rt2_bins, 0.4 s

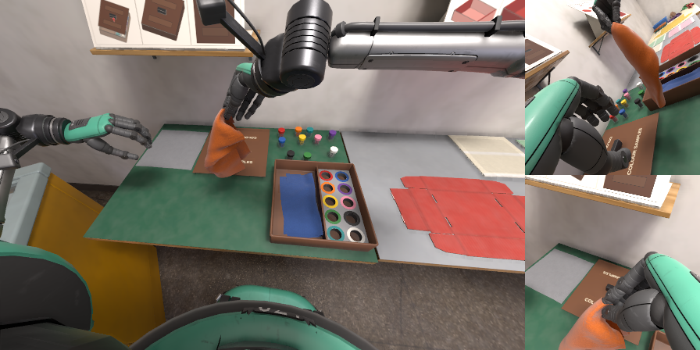R 451 136 349, -2 56 -83, 98 17 9, 0, tips 13 41 125, 20 50 126, 3 49 125, -12 47 121, -28 49 110. L 416 389 239, 23 -52 -83, -34 75 -56, 45, tips 15 -17 124, 21 -77 126, 4 -77 126, -13 -77 122, -28 -79 110. Base. Head 8 46. Camera 122 11 559, 61 10 -78, 14 -99 -1

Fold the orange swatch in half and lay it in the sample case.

0 128 128 153 128 128 128 255 128 128 128 128 128 128 128 128 128 128 128 128 128 128 128 128 128 128 128 128 128 137 128 128 128 128 128 128 128 128 128 128 128 128 128 128 128 128 128 128 128 128
